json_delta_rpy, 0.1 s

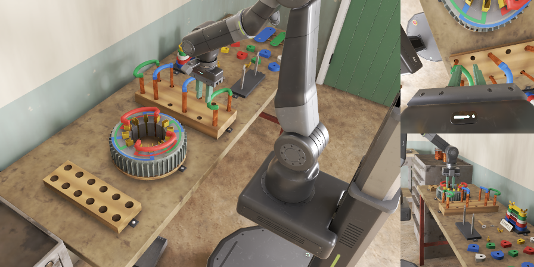R 432 -83 158, -1 1 -100, 99 -10 -1, 27. Base. Camera -65 776 891, 37 -64 -67, -84 -54 5

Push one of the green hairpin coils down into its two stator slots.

{"arm": {"position": {"x": -0.4, "y": -17.3, "z": -0.7}, "rotation": {"roll": 0.0, "pitch": -0.1, "yaw": 1.7}}}
